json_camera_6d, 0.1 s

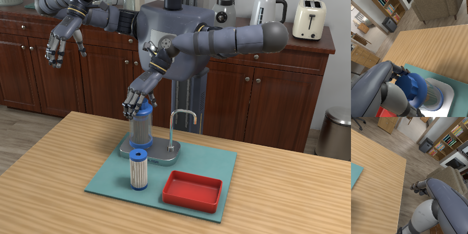R -346 -193 1181, -3 86 51, -54 42 -73, 96, tips 15 -12 123, 21 106 124, 4 106 125, -13 107 122, -28 104 102. L -114 -28 1171, -2 86 51, 78 -30 54, 93, tips 15 8 124, 21 -99 126, 4 -101 126, -13 -101 122, -27 -100 104. Camera 760, 3 -86 -51
{"right": {"position": [-0.346, -0.193, 1.181], "rotation": [0.842, 0.297, -0.450, -0.538, 0.419, -0.731], "gripper": 0.096, "thumb": [0.015, -0.012, 0.123], "index": [0.021, 0.106, 0.124], "middle": [0.004, 0.106, 0.125], "ring": [-0.013, 0.107, 0.122], "little": [-0.028, 0.104, 0.102]}, "left": {"position": [-0.114, -0.028, 1.171], "rotation": [-0.619, -0.411, 0.669, 0.785, -0.303, 0.540], "gripper": 0.093, "thumb": [0.015, 0.008, 0.124], "index": [0.021, -0.099, 0.126], "middle": [0.004, -0.101, 0.126], "ring": [-0.013, -0.101, 0.122], "little": [-0.027, -0.100, 0.104]}}

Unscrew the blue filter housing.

{"right": {"position": [-0.347, -0.193, 1.181], "rotation": [0.841, 0.297, -0.451, -0.540, 0.419, -0.730], "gripper": 0.096, "thumb": [0.015, -0.012, 0.123], "index": [0.021, 0.106, 0.124], "middle": [0.004, 0.106, 0.125], "ring": [-0.013, 0.107, 0.122], "little": [-0.028, 0.104, 0.102]}, "left": {"position": [-0.113, -0.028, 1.172], "rotation": [-0.315, -0.494, 0.810, 0.949, -0.138, 0.285], "gripper": 0.093, "thumb": [0.015, 0.008, 0.125], "index": [0.021, -0.102, 0.125], "middle": [0.004, -0.101, 0.126], "ring": [-0.013, -0.101, 0.122], "little": [-0.028, -0.101, 0.104]}}
